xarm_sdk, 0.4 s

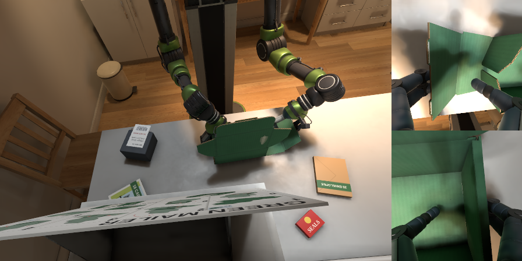R 535 -34 17, 34 -4 -94, 8 -99 7, 61, tips 0 -39 139, 12 39 140, -12 39 140. L 499 244 49, 7 -21 -98, 9 -97 21, 48, tips 0 33 129, 12 -32 131, -12 -32 131. Base. Camera 965 -42 806, -55 -9 -83, 3 99 -12
right.set_servo_cartesian([535.0, -34.1, 16.9, 175.7, -19.5, 6.2])
right.set_gripper_position(410)
right.move_thumb(0.0, -39.0, 138.8)
right.move_index(11.5, 39.1, 139.7)
right.move_middle(-11.5, 38.9, 140.1)
left.set_servo_cartesian([498.7, 244.3, 48.9, 167.7, -2.9, 5.7])
left.set_gripper_position(321)
left.move_thumb(0.0, 32.7, 129.5)
left.move_index(11.5, -32.2, 131.0)
left.move_middle(-11.5, -31.9, 130.8)
base.move(0.0, 0.0, 0.0)

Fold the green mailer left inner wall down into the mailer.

right.set_servo_cartesian([534.5, -33.5, 5.5, 173.9, -19.0, 6.5])
right.set_gripper_position(522)
right.move_thumb(0.0, -56.0, 140.8)
right.move_index(11.5, 39.1, 139.8)
right.move_middle(-11.5, 39.6, 140.2)
left.set_servo_cartesian([503.9, 199.4, 107.5, 164.8, -10.5, 5.7])
left.set_gripper_position(318)
left.move_thumb(0.0, 32.8, 129.4)
left.move_index(11.5, -31.6, 130.1)
left.move_middle(-11.5, -31.2, 130.9)
